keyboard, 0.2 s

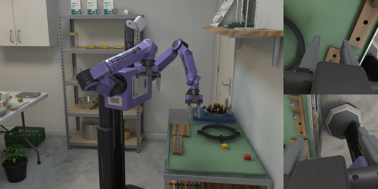R 32 346 1435, 0 100 0, -99 0 -11, 94. L 307 547 1596, 1 95 -31, -100 0 -5, 38. Base. Camera 705, 0 25 97, 100 0 0

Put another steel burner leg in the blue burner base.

L> a33 f7 s35 k1 e6
